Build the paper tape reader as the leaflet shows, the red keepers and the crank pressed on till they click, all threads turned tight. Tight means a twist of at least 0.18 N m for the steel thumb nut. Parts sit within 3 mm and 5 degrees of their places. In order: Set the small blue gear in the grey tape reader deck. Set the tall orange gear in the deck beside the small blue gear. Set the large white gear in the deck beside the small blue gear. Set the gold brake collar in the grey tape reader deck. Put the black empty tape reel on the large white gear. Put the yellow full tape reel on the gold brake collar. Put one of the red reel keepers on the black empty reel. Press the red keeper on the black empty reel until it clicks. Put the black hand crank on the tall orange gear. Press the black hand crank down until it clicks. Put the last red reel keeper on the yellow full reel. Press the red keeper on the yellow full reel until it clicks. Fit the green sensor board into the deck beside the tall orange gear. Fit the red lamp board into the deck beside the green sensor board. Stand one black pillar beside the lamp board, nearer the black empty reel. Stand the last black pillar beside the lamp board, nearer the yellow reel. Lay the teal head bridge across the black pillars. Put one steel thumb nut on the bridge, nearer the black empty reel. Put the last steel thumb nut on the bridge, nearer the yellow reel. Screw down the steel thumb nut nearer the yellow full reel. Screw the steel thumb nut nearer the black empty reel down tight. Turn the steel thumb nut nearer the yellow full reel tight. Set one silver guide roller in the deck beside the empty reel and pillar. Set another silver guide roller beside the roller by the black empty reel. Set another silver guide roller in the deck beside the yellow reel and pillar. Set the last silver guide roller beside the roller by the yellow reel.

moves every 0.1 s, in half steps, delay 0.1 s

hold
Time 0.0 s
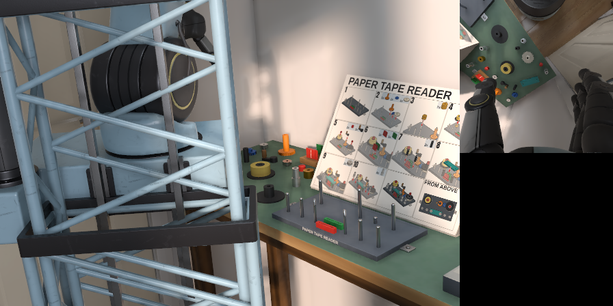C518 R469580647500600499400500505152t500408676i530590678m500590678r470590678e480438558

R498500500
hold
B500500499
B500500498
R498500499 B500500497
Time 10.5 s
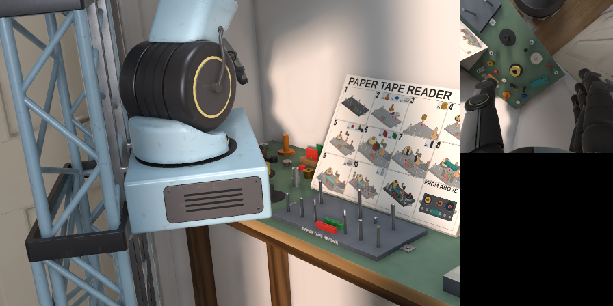C518 R480580646500600499401500512152t500408676i530590678m500590678r470590678e515450555

R458498504502494501500 B500500482
R460500504502494500500 B500500483
R462500503500492500500 B500500483
R462500503500492500500 B500500484
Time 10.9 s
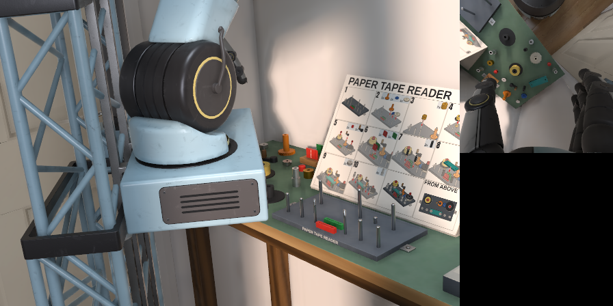C518 R480580646500600500401500512152t500408676i530590678m500590678r470590678e515451554

R466500503500494500500 B500500485
R465500501500494500500 B500500485
R466500503500494500500 B500500485
R468500504500494500500 B500500486
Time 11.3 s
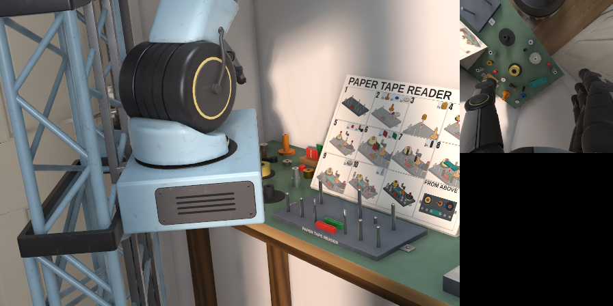C518 R479580646500600499401500511152t500408676i530590678m500590678r470590678e516451554

R468498504500494500500 B500500487
R469498502500494500500 B500500487
R471500501 B500500487
R471500501500496502500 B500500488
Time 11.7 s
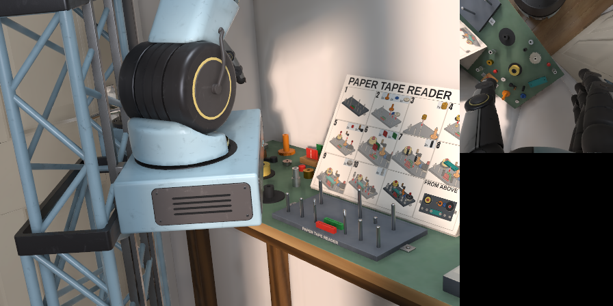C518 R479580646500600499401500511152t500408676i530590678m500590678r470590678e516452554

R472500503500494502500 B500500489
R474498502500494500500 B500500489
R476498502500496500500 B500500490
R476498502500496500500 B500500490
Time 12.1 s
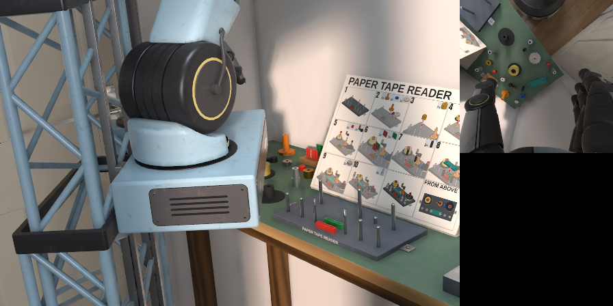C518 R479580646500600499401500511152t500408676i530590678m500590678r470590678e517452554

R476500502500496500500 B500500491
R480500501500496500500 B500500492
R482500501500496500500 B500500493
R482500501 B500500493
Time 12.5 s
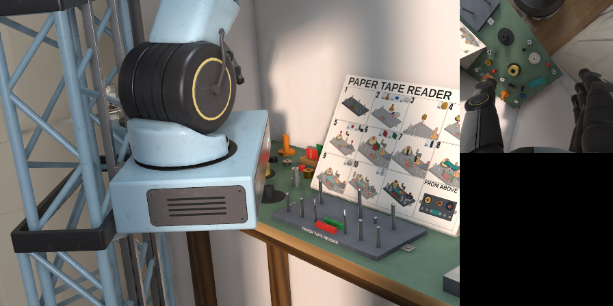C518 R478580647500600499401500511152t500408676i530590678m500590678r470590678e517453555

R482500501500496500500 B500500493
R484500502 B500500494
R488498501 B500500495
R488498501500498500500 B500500495
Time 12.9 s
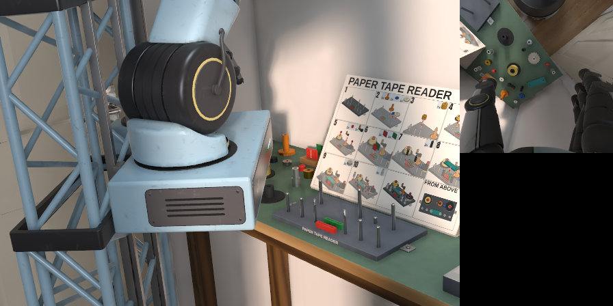C518 R478580647500600499401500510152t500408676i530590678m500590678r470590678e517453555

R488500501 B500500496
R488500501500498500500 B500500497
R490500501500498500500 B500500497
R492500500
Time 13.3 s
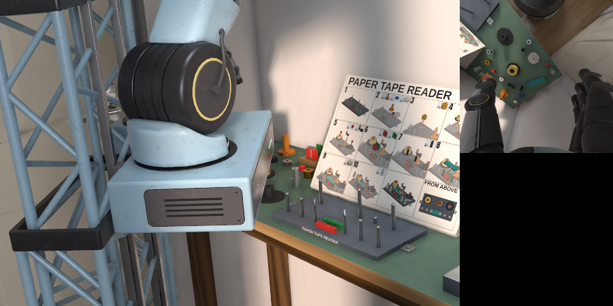C518 R477580647500600499400500510152t500408676i530590678m500590678r470590678e517453555

R496500499
R494500500 B500500500
R453500502500490500500
R445500502500488500500 B499500500
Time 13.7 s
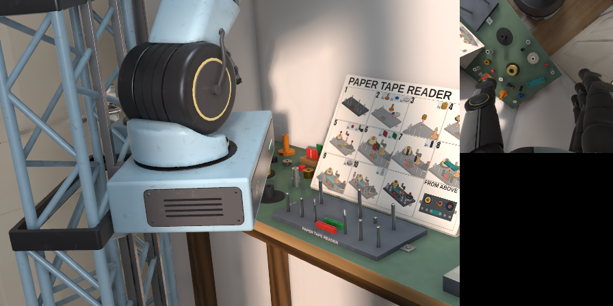C518 R476580647500600499400500510152t500408676i530590678m500590678r470590678e516454555

B497500500
R502498500 B495500500
R516498496 B494500500
R516498496 B493500500
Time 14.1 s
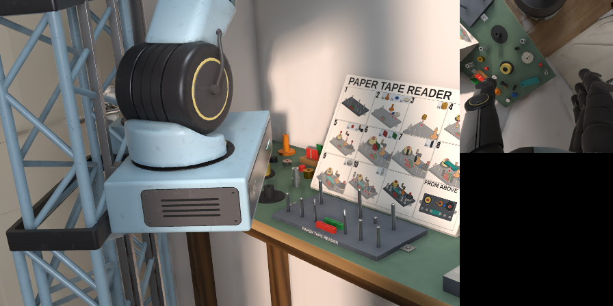C518 R469580647500600499400500505152t500408676i530590678m500590678r470590678e513454557

R516500496 B491500500
R520500497 B489500500
R524500496 B488500500
R526500496 B487500500
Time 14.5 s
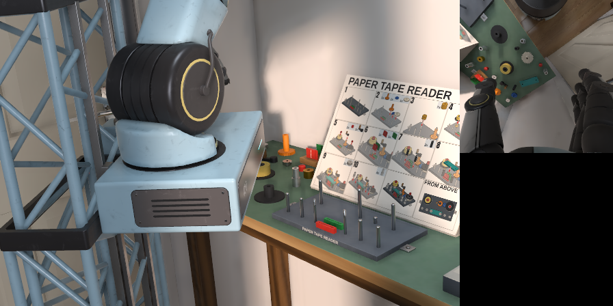C518 R469580647500600499400500505152t500408676i530590678m500590678r470590678e511454557

R528498495 B486500500
R528500495 B485500500
R530500495 B484500500
R533500494 B484500500
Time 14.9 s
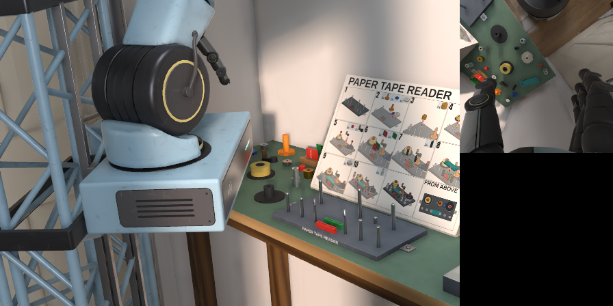C518 R469580647500600499400500505152t500408676i530590678m500590678r470590678e508453555

R533498494 B483500500
R533498494 B483500500
R533500494 B482500500
R533500494 B482500500
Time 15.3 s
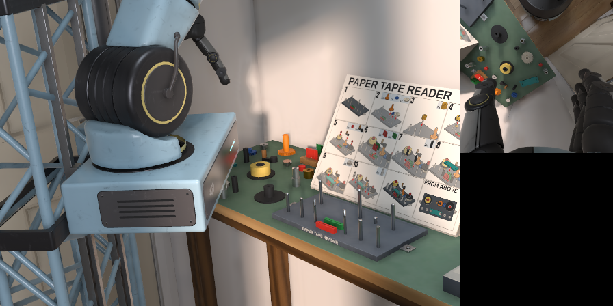C518 R469580647500600499400500505152t500408676i530590678m500590678r470590678e504453554

R535500493 B482500500
R533500494e519502487 B483500500
R533500494 B483500501
R533500494 B483500501
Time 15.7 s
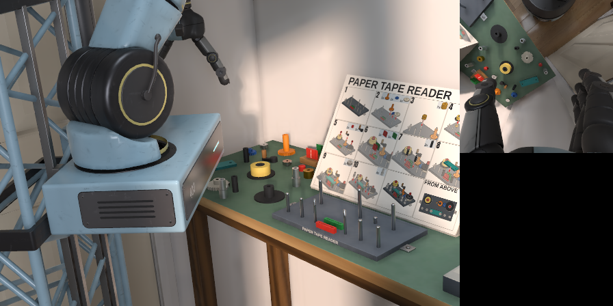C518 R469580647500600499400500505152t500408676i530590678m500590678r470590678e500453553

R530498495 B484500500
R530498495 B485500500
R530500495 B486500500
R526500496 B487500500
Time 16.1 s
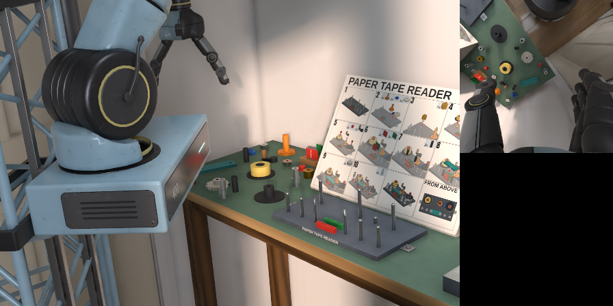C518 R469580647500600499400500504152t500408676i530590678m500590678r470590678e497453552

R522500497 B488500500
R520500497 B489500500
R517500496 B491500500
R516500496 B492500500
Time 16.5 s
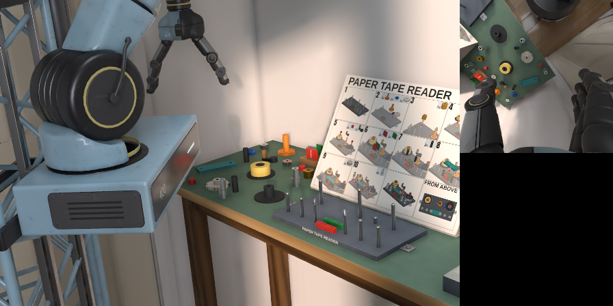C518 R468580647500600499400500504152t500408676i530590678m500590678r470590678e493453551

R514498497 B494500500
R510500498 B495500500
hold
R504500499
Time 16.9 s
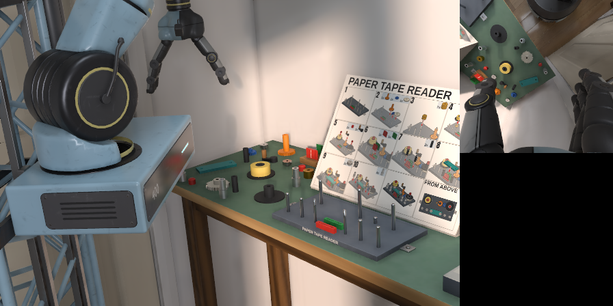C518 R469580647500600499400500505152t500408676i530590678m500590678r470590678e492453550

R506498499
R508498498 B499500502
B499500503
R501500498500502500500 B500500505
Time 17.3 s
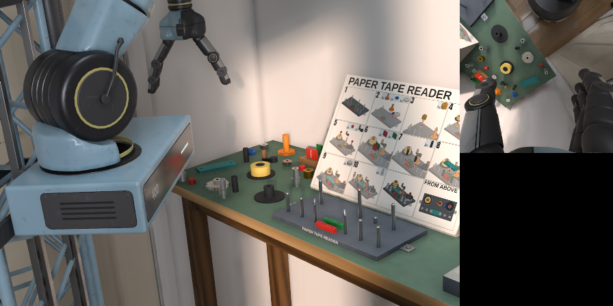C518 R469580647500600499400500504152t500408676i530590678m500590678r470590678e492453550

R505500497 B500500507
R512500497500502500500 B500500508
R512500497500502500500 B500500509
R515500494 B500500511
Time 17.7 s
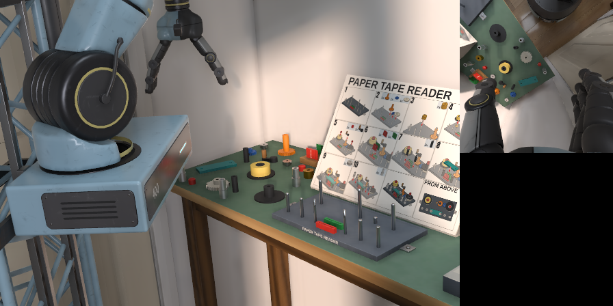C518 R467580648500600499400500504152t500408676i530590678m500590678r470590678e491453551

R519500493500504500500 B500500513
R521498493 B500500513
R525498492500506500500 B500500514
R529500491500506500500 B500500516
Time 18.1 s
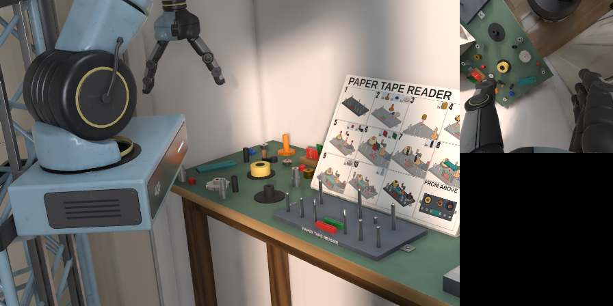C518 R466580648500600499400500502152t500408676i530590678m500590678r470590678e490453552

R529500491500506500500 B500500518
R531500492500506500500 B500500518
R537498491500506500500 B500500519
R538498488500506500500 B500500520
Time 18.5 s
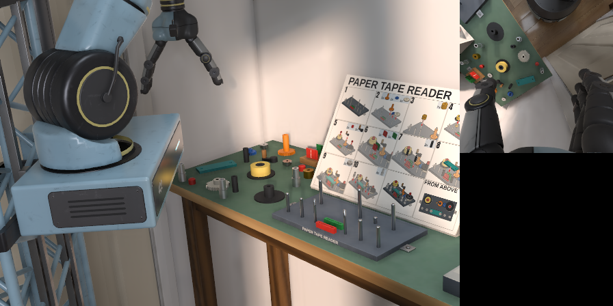C518 R465580649499600499400499502152t500408676i530590678m500590678r470590678e489452553

R540500488500508500500 B500500522
R540500488500508500500 B500500522
R544500487500508500500 B500500523
R548500486500508498500 B500500524
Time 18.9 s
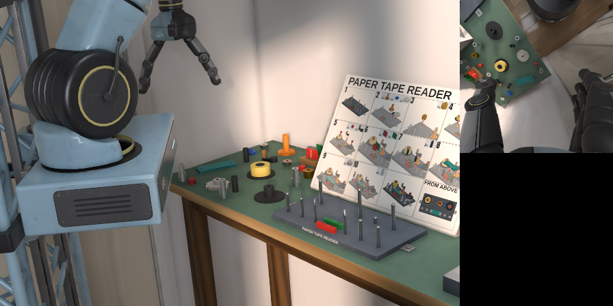C518 R463580649499600499400499501152t500408676i530590678m500590678r470590678e488451553

R548500484500510498500 B500500524
R548500486500510500500 B500500525
R550498485500510500500 B500500525
R552498485500508500500 B500500526
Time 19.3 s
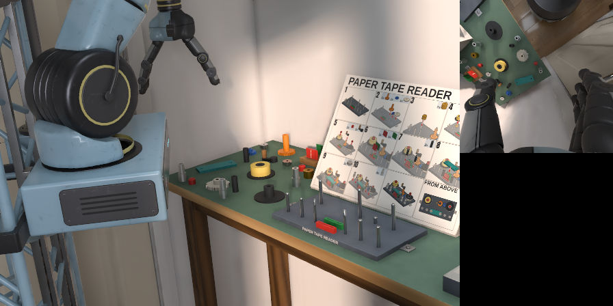C518 R462580649499600499400499501152t500408676i530590678m500590678r470590678e486450554

R552500485500510500500 B500500526
R556500484500510500500 B500500526
R556500484500510500500 B500500526
R556500484500510500500 B500500527
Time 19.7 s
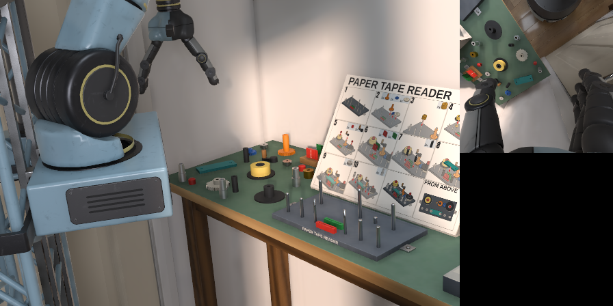C518 R462580649499600499400499500152t500408676i530590678m500590678r470590678e485449554

R554500484500510500500 B500500527
R556500484500510498500 B500500526
R556498484500510498500 B500500526
R556498484500510500500 B500500526
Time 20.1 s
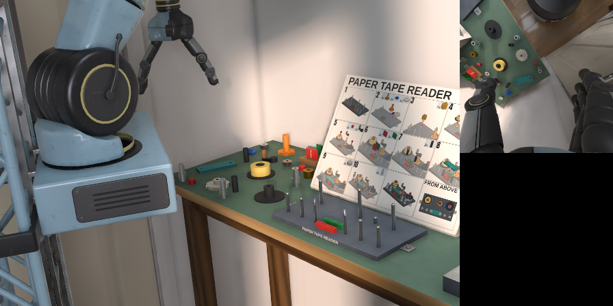C518 R462580649500600499400500500152t500408676i530590678m500590678r470590678e483448555

R554500484500510500500 B500500525
R556500484500510500500 B500500524
R556500484500510500500 B500500524
R554500484500510500500 B500500524
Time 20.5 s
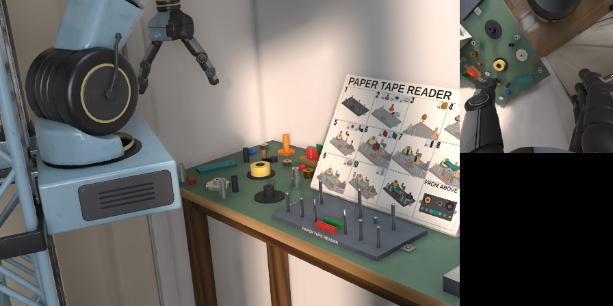C518 R462580649499600499400499500152t500408676i530590678m500590678r470590678e482447555

R550500485500510500500 B500500523
R548498486500510498500 B500500522
R550498485500510498500 B500500521
R548500486500508500500 B500500520
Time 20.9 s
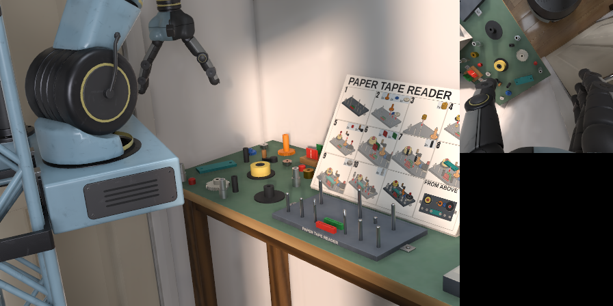C518 R462580649500600499400500501152t500408676i530590678m500590678r470590678e481446555

R547500488500508500500 B500500519
R543500489500508500500 B500500518
R540498488500508500500 B500500517
R538500488500508500500 B500500516
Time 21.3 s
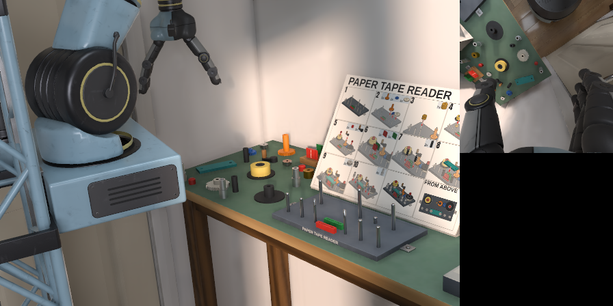C518 R463580649499600499400499501152t500408676i530590678m500590678r470590678e480446555

R536500489500508500500 B500500515
R534500489500506500500 B500500513
R532500490500506500500 B500500512
R529500491 B500500510
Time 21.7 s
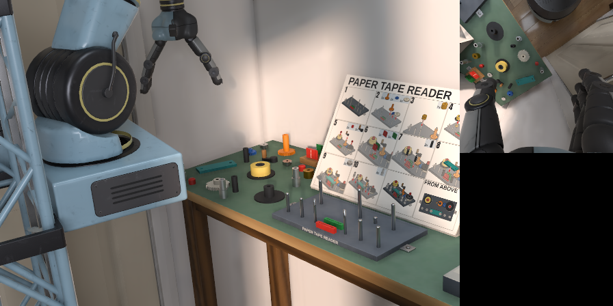C518 R464580649499600499400499502152t500408676i530590678m500590678r470590678e479445555

R525500494500504498500 B500500509
R523500494500504498500 B500500507
R519500493500504500500 B500500506
R517500494500504500500 B500500505
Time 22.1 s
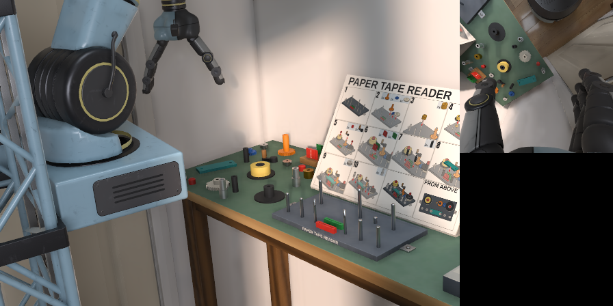C518 R466580648500600499400500503152t500408676i530590678m500590678r470590678e479445555

R516500496
R512498497500502500500 B500500502
R510500498
R507500496
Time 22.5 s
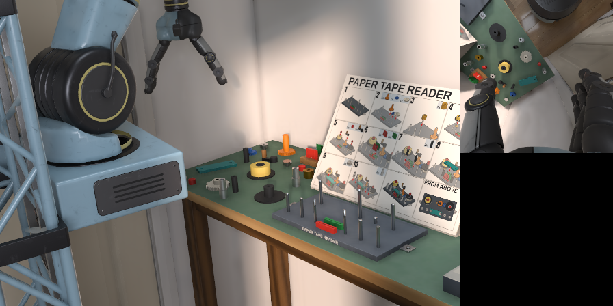C518 R467580648500600499400500504152t500408676i530590678m500590678r470590678e479444554

R505500497500502500500
hold
hold
hold
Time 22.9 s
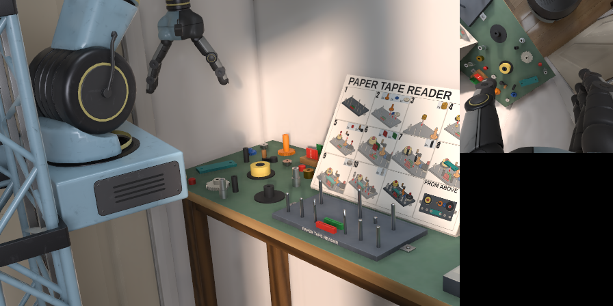C518 R468580647500600499400500504152t500408676i530590678m500590678r470590678e479444554

R500502500
R500510500e500510500
R500524500e500524500
R500540500e500538500
R500550500e503546503
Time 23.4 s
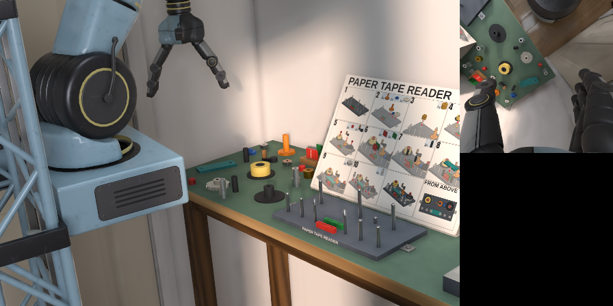C518 R468583647500600499400500504152t500408676i530590678m500590678r470590678e479447554

R500554498e503548503
R500548500e500546502
R500542500e500544498
R500542500e500544498
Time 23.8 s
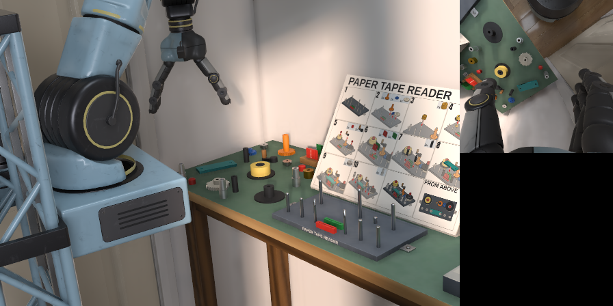C518 R468594647500600499400500504152t500408676i530590678m500590678r470590678e480456555

R502546500e500544500
R502544500e500544500
R500542500e500544498
R500540498e500544498
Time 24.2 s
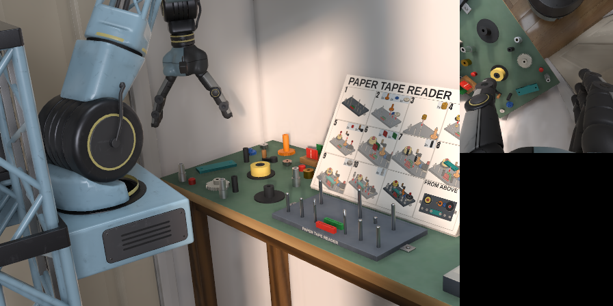C518 R468603647500600499400500504152t500408676i530590678m500590678r470590678e480465554

R500534500e497540495
R500522500e497530495
hold
hold
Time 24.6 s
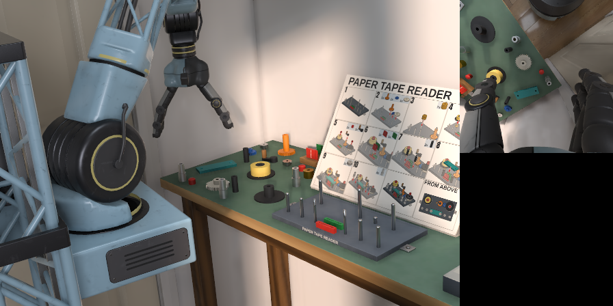C518 R468609647500600499400500504152t500408676i530590678m500590678r470590678e479473554

hold
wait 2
Ri500502499r500502499
Ri500510495r500510495
Ri500520490r500520490
